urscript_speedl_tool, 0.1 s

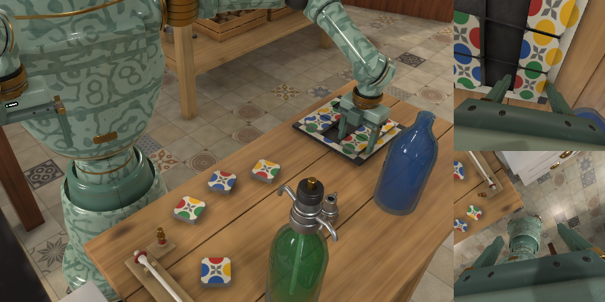R -337 458 537, 0 100 0, -89 0 -45, 110. L 328 678 821, 0 100 0, 68 0 -74, 72. Base. Camera 1465, 0 65 76, 100 1 0

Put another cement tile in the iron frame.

speedl(in_tool([0.000, 0.000, 0.000, 0.00, 0.00, 0.00]), a=5) # right
rq_move(0) # right
speedl(in_tool([-0.007, -0.005, -0.057, 0.01, -0.01, 0.05]), a=5) # left
rq_move(87) # left
set_base([0.000, 0.000, 0.00])
